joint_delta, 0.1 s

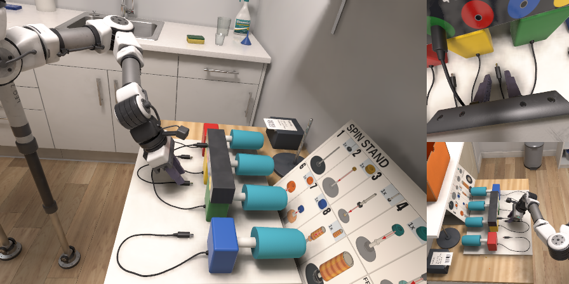R joints -71 92 107 138 134 74 93, 667 37 53, 52 10 -85, 18 -98 0, 30. Torso joints 606. Camera 756 -500 553, -2 82 -57, 99 11 13

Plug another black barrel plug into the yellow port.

R504490514486515491505500
